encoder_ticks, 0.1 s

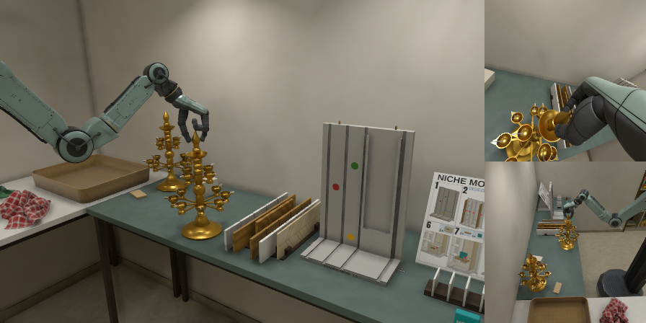R joints 17 31 98 -10 -94 13, 703 -203 1172, 0 0 -100, 83 -56 0, 17, tips 21 31 148, 20 81 150, 9 54 84, -13 50 74. Torso joints 827. Base. Camera -273 -1150 1484, 76 58 -29, 60 -80 -3
2236,2405,3164,1931,980,2201,17,21,31,148,20,81,150,9,54,84,-13,50,74,827,0,0,2048

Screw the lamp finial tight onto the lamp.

2236,2406,3163,1931,980,2201,16,7,33,148,33,79,150,8,54,85,-13,50,73,827,0,0,2048
